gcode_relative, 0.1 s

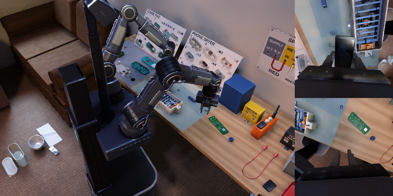R 423 -289 961, 0 0 -100, 66 -75 -1, 23. L 448 121 888, 0 1 -100, -100 4 0, 57. Base. Camera -296 -962 2010, 34 62 -71, 88 -48 0

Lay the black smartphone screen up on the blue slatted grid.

T1 G91 G1 X-0.1 Y-0.3 Z-0.1
T2 G91 G1 X-15.2 Y-19.4 Z-1.0 A-0.2 B0.2 C2.2 S47.4
